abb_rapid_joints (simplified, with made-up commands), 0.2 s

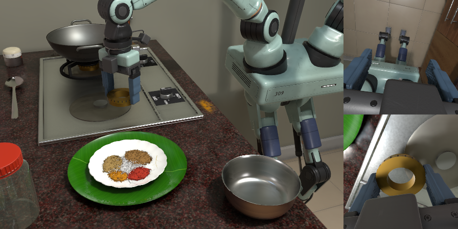R joints 60 25 -11 62 6 72 -22, 147 -688 72, 0 0 -100, -76 -64 0, 75. L joints -50 19 -4 76 -18 93 45, 296 -26 282, 0 0 -100, 0 -100 0, 94. Torso joints 291. Camera 979 -815 485, -83 26 -50, 30 95 0
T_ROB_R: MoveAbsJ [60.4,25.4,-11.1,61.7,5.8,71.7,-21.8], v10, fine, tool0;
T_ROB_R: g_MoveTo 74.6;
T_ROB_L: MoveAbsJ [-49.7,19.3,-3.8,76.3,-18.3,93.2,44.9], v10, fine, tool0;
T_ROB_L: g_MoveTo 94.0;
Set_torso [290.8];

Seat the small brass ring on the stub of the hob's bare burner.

T_ROB_R: MoveAbsJ [67.8,29.5,-12.2,55.7,10.0,73.9,-23.8], v300, fine, tool0;
T_ROB_R: g_MoveTo 64.6;
